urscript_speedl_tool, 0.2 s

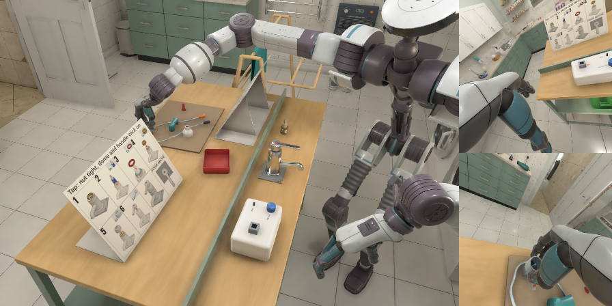R -375 908 1359, -1 100 -1, -74 0 68, 30, tips 21 33 153, 34 84 155, 9 84 154. L 290 753 515, 0 100 0, 98 0 18, 119, tips 22 14 152, 30 -130 154, 6 -130 154. Base. Camera 985, 0 62 78, 100 0 0

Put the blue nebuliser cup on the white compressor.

speedl(in_tool([0.008, -0.035, -0.141, 0.00, 0.00, -0.09]), a=5) # right
rq_move(222) # right
set_thumb([0.000, 0.000, 0.000]) # right
set_index([0.000, 0.000, 0.000]) # right
set_middle([0.000, 0.000, 0.000]) # right
speedl(in_tool([0.000, 0.000, 0.000, 0.00, 0.00, 0.00]), a=5) # left
rq_move(0) # left
set_thumb([0.000, 0.000, 0.000]) # left
set_index([0.000, 0.000, 0.000]) # left
set_middle([0.000, 0.000, 0.000]) # left
set_base([0.000, 0.000, 0.00])
